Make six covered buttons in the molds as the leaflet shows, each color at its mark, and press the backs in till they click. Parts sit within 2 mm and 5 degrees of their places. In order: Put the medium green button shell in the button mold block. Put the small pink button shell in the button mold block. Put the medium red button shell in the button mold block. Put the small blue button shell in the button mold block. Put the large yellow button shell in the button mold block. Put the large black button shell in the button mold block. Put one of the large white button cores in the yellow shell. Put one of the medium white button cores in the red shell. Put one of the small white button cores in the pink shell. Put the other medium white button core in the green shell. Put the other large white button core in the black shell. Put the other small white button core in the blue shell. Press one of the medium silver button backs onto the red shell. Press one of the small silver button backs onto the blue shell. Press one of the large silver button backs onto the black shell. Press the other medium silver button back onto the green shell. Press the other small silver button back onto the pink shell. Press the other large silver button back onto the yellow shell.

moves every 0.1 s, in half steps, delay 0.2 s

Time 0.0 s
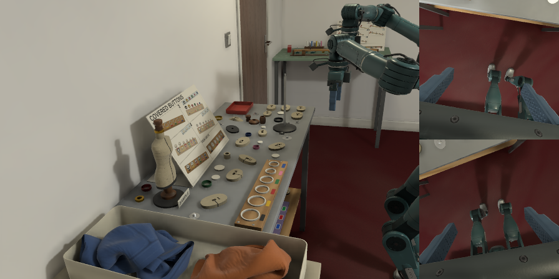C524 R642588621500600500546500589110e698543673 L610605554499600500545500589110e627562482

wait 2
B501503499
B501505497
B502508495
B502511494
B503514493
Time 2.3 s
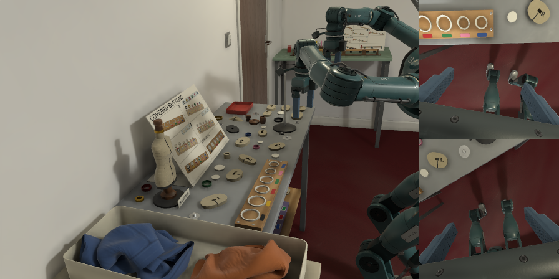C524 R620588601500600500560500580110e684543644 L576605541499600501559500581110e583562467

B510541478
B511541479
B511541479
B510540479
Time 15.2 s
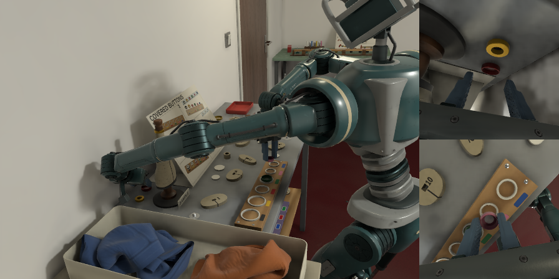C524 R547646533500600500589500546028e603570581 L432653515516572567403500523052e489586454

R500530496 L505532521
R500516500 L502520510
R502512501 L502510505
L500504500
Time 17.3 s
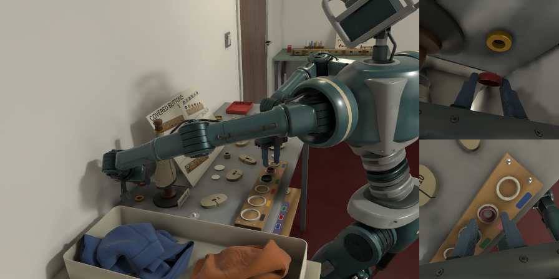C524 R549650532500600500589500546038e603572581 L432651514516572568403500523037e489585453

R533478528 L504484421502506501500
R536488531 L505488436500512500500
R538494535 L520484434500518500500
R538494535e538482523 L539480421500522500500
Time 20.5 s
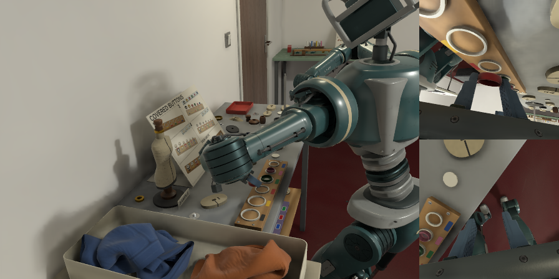C524 R583640562500600500589500546043e644562602 L531648499559572537447500585037e507579411

L509522504
L500522500
L497520501
L498516499
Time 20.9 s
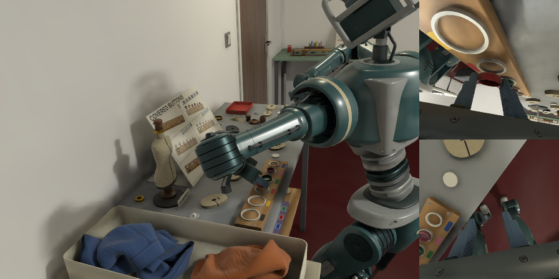C524 R583640562500600500589500546043e644562602 L537652503559572536448500585037e503579416

L500510500500500500510
L500508500
hold
hold
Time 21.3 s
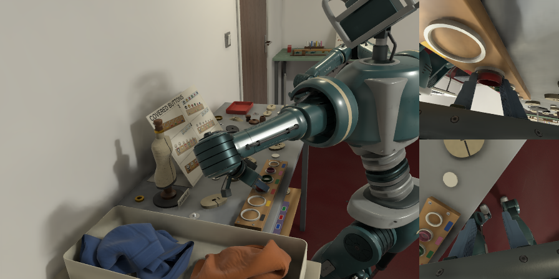C524 R583640562500600500589500546043e644562602 L537655503559572537448500585040e502579417

L497506505
L496492504
L496474504
L502448501
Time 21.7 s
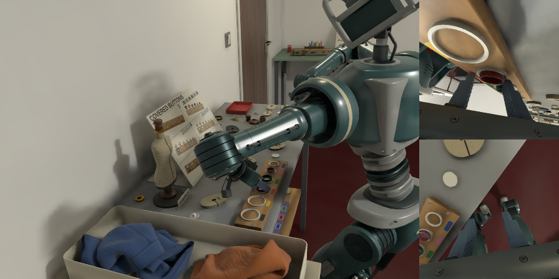C524 R583640562500600500589500546043e643562602 L537655502559572537448500585047e502579417

R500498500502500501500 L501432498499500502491
R500500500 L501436498
L500452500
L500474500
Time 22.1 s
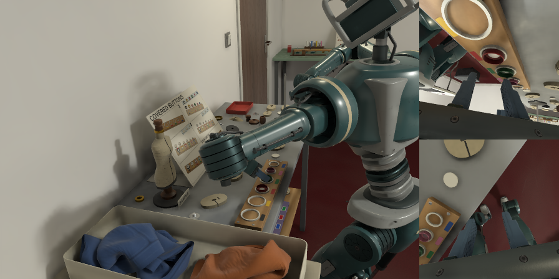C524 R583640562500600500589500546043e644562602 L537644503559572537447500585038e505579413

hold
hold
hold
R500496500 L500496500
R500484500e498478499 L500484500e501490498
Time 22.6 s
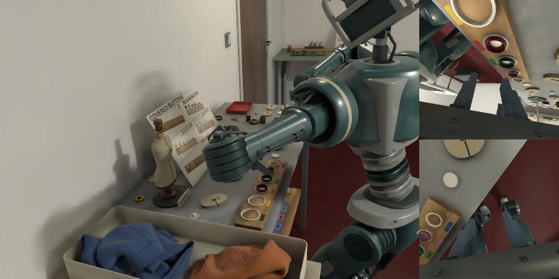C524 R583640562500600500589500546043e643562602 L537639503559572536447500585038e507578411

R500466500e498460499 L500466500e500470500
R500452500e500450500 L500452500e500454500
R500446500e503450499 L501448498e500452500
R500448500e503454499 L500448500e501458498
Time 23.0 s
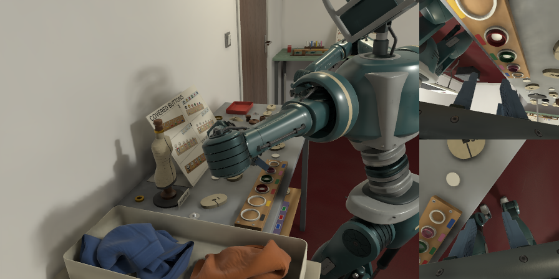C524 R583635562500600500589500546043e643558602 L537634503559572537447500585038e507576411

R500456500e500460500 L500458500e500462500
R500460500e500460500 L499460502e499460502
R500468500e497464501 L500468500e498460504
R500482500e497474501 L500482500e496470503
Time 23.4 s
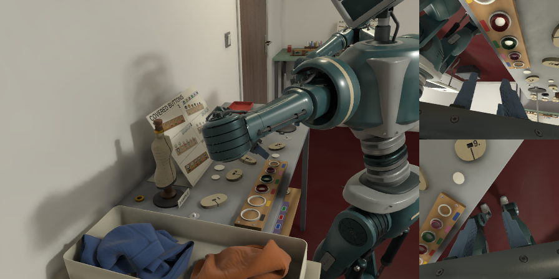C524 R583624562500600500589500546043e644548602 L537623503559572536447500585038e508566410

hold
L500500500
hold
hold
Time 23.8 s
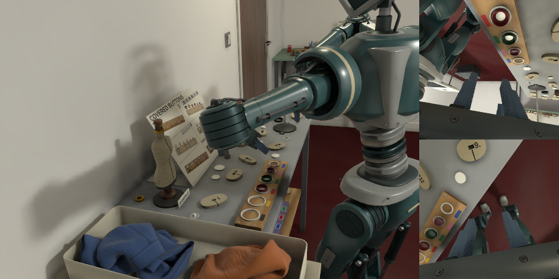C524 R583621562500600500589500546043e643543602 L537620503559572536447500585038e507560411

hold
B500499501
B500497504
B501494508
B501491513
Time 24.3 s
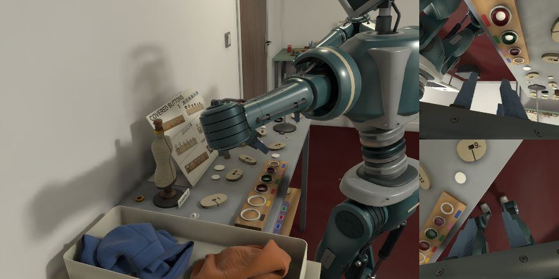C524 R583621562500600500589500546043e643543602 L537620503559572537447500585038e507560411

B501488517
B501485521
B501482524
B502479528
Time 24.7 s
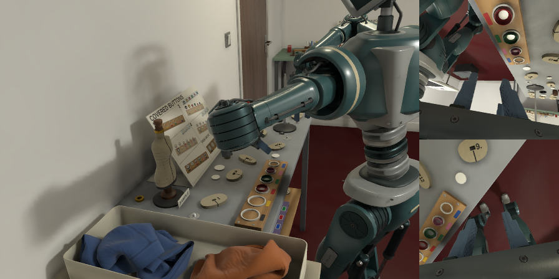C524 R583621563500600500587500549043e642543605 L539620502558572539444500583038e513560409

B502477531
B503475535
B503473538
B503470541
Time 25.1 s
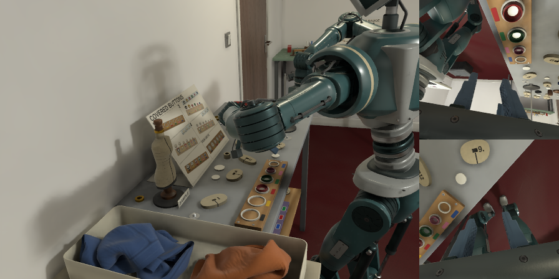C524 R583621566500600500583500556043e638543612 L544620501554572543438500578038e525560406

B503468543
B503466546
B504465548
B504464550
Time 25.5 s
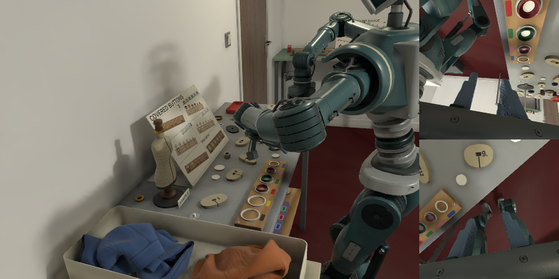C524 R583621569500600500576500565043e632543622 L552620501549572549429500570038e545560404

B504463552
B504461553
B505460554
B505460555
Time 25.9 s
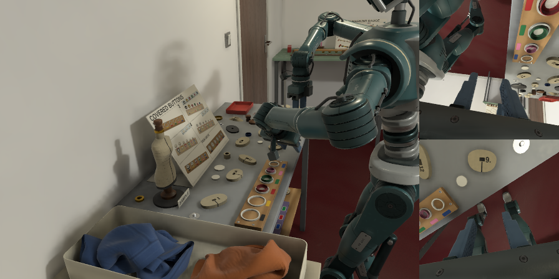C524 R582621573500600500565500576043e623543633 L562620501541572556419500559038e569560404

B505460556
B505460556
B505460556
B504460555
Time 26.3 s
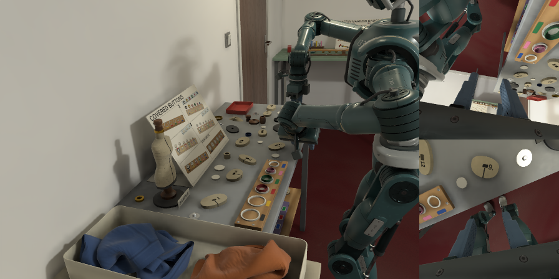C524 R580621578500600500552500585043e611543643 L572620503531572562411500545038e595560409

B504460554
B504461553
B504462552
B504463550
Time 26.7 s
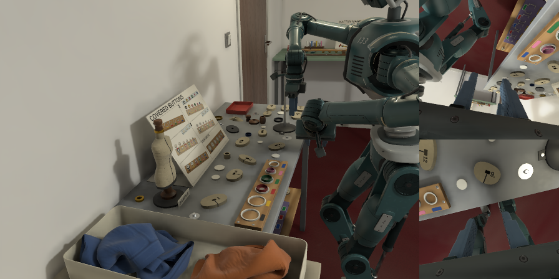C524 R578621582500600500537500593043e598543651 L582620507521572566405500530038e620560418

B504465549
B504467547
B503468544
B503470541
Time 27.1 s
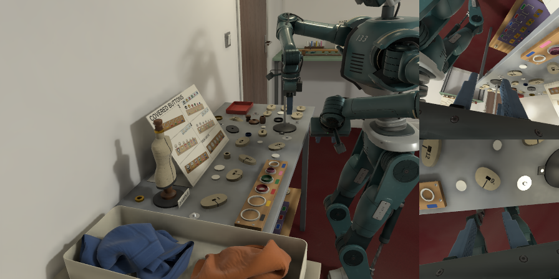C524 R576621586500600500523500597043e584543657 L591620512510572568401500515038e641560429

B503472538
B503474535
B502477532
B502479529
